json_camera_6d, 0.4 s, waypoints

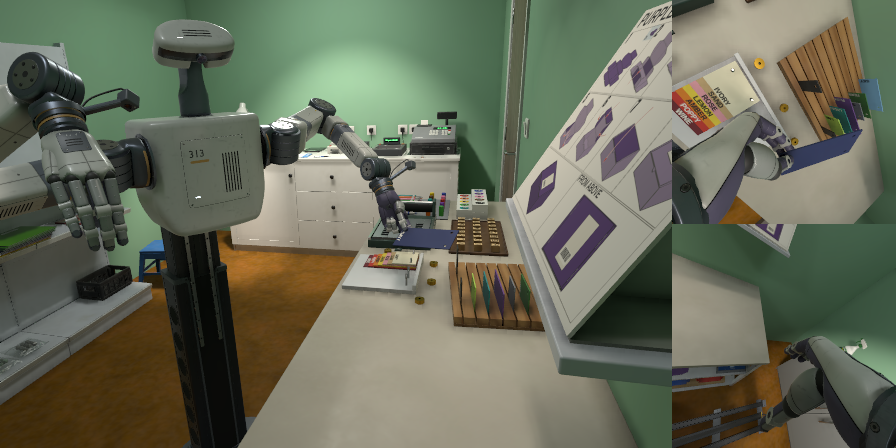R -322 6 626, 5 95 29, 64 20 -74, 96, tips 15 -12 123, 21 106 124, 4 106 125, -13 107 122, -28 104 102. L 194 16 1253, 11 56 -82, -39 -73 -56, 0, tips 15 -40 124, 24 -54 125, 6 -53 125, -10 -42 56, -22 -42 51. Base. Camera 559, -5 -95 -29
{"right": {"position": [-0.322, 0.006, 0.626], "rotation": [0.765, -0.223, 0.604, 0.643, 0.198, -0.740], "gripper": 0.096, "thumb": [0.015, -0.012, 0.123], "index": [0.021, 0.106, 0.124], "middle": [0.004, 0.106, 0.125], "ring": [-0.013, 0.107, 0.122], "little": [-0.028, 0.104, 0.102]}, "left": {"position": [0.194, 0.016, 1.253], "rotation": [0.914, -0.380, -0.144, -0.392, -0.733, -0.556], "gripper": 0.000, "thumb": [0.015, -0.040, 0.124], "index": [0.024, -0.054, 0.125], "middle": [0.006, -0.053, 0.125], "ring": [-0.010, -0.042, 0.056], "little": [-0.022, -0.042, 0.051]}, "base": [0.000, 0.000, 0.000]}

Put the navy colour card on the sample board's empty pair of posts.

{"right": {"position": [-0.322, 0.006, 0.626], "rotation": [0.765, -0.223, 0.604, 0.642, 0.198, -0.740], "gripper": 0.096, "thumb": [0.015, -0.012, 0.123], "index": [0.021, 0.106, 0.124], "middle": [0.004, 0.106, 0.125], "ring": [-0.013, 0.107, 0.122], "little": [-0.028, 0.104, 0.102]}, "left": {"position": [0.103, 0.061, 1.308], "rotation": [0.959, -0.138, 0.246, -0.006, -0.883, -0.469], "gripper": 0.000, "thumb": [0.018, -0.060, 0.116], "index": [0.022, -0.045, 0.121], "middle": [0.006, -0.042, 0.120], "ring": [-0.010, -0.042, 0.057], "little": [-0.021, -0.041, 0.052]}, "base": [0.000, 0.000, 0.000]}
